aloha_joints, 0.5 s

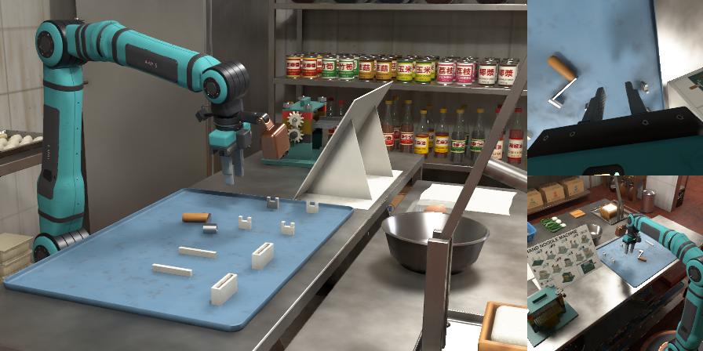R joints 11 2 99 11 82 -11, 660 -68 99, -2 20 -98, 2 98 20, 36. Base. Camera 1422 -1436 495, -43 87 -25, 89 45 0
[0.184, 0.033, 1.733, 0.192, 1.433, -0.194, 0.33, 0.000, 0.000, 0.000]

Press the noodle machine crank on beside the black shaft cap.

[0.323, 0.104, 1.671, 0.006, 1.367, -0.733, 0.33, 0.000, 0.000, 0.000]
